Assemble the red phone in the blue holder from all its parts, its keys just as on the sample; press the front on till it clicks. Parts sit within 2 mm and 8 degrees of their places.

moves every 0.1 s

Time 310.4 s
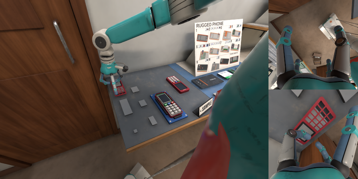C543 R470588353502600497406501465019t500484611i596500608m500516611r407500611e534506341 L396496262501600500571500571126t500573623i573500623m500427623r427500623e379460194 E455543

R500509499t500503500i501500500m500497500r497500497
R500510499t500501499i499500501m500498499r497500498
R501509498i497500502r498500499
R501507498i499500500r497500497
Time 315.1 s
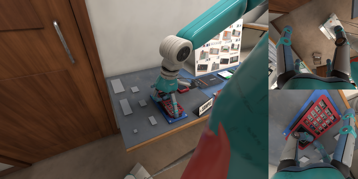C543 R529585322502600497407501464005t500491612i590500613m500509612r410500614e586493342 L396496262501600500571500571126t500573623i573500623m500427623r427500623e379460194 E455543

R500503500t500503498m500497499
R500507500
R500507499
R500504499
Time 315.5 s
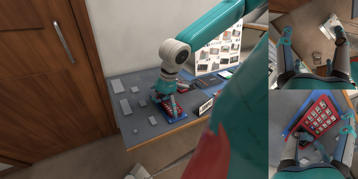C543 R529588322502600497407501464005t500492612i590500613m500510612r410500614e585495341 L396496262501600500571500571126t500573623i573500623m500427623r427500623e379460194 E455543

R501502500
Rt500502498m500497498r498500498
Rt500500499m500499499r499500499
Rt500499501m500501500r499500500
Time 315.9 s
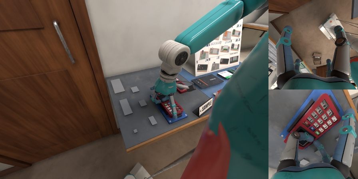C543 R529589322502600497407501464005t500492611i590500613m500510613r411500615e585495341 L396496262501600500571500571126t500573623i573500623m500427623r427500623e379460194 E455543

Rt500497501m500502500
Rt500496501m500504500
Rt500496500m500504500
Rr501500501
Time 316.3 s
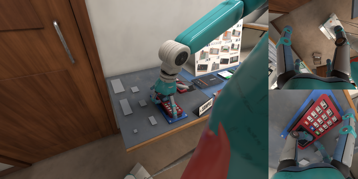C543 R529589322502600497407501464011t500488612i590500613m500513612r410500614e585495341 L396496262501600500571500571126t500573623i573500623m500427623r427500623e379460194 E455543

Ri502500498m500501499r498500498
Ri504500497r496500497
Rt500500499i505500496m500499499r495500496
Rr497500497
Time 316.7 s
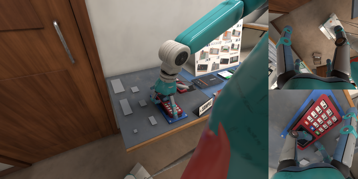C543 R529589322502600497407501464013t500487612i594500611m500514612r408500612e585495341 L396496262501600500571500571126t500573623i573500623m500427623r427500623e379460194 E455543

Ri502500498r496500497
hold
Ri501500499
R500496499i501500499
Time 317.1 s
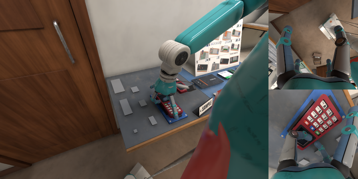C543 R529589322502600497407501464013t500487611i595500609m500513611r405500609e585495341 L396496262501600500571500571126t500573623i573500623m500427623r427500623e379460194 E455543

R501493499t500504500m500495499r499500499
R504492499501500501500t500501499i500500501m500497498r501500500
R508494499t500501499i497500503r502500502
R513497499502500501500t500501500i500500501m500499500r499500499
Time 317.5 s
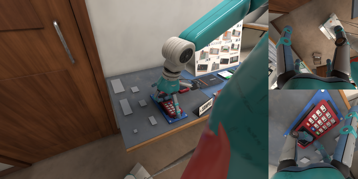C543 R531586322501600499407501464008t500489610i595500610m500510610r405500610e587493341 L396496262501600500571500571126t500573623i573500623m500427623r427500623e379460194 E455543

R516499499502500501500t500501500i499500501m500499500r501500501
R512502498i499500500
R507504499501500500500t500502501i502500498m500498501r498500498
R503504499t500501500i501500499m500499500r497500497
